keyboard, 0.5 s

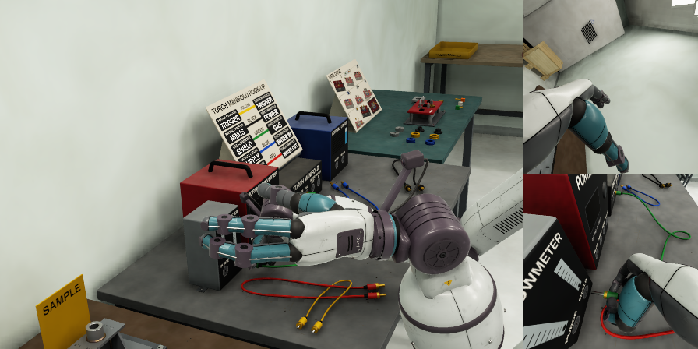R -56 846 1482, -52 85 -3, 52 35 78, 2, tips 25 42 133, 27 72 135, 9 56 78. L -39 334 738, -88 -10 47, 47 2 88, 119, tips 21 14 152, 30 -130 154, 6 -130 154. Base. Camera 881, -2 36 93, 100 4 0

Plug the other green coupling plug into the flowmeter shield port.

R> x2 thumb 0 -3 2 index -1 3 2 middle 0 0 -1
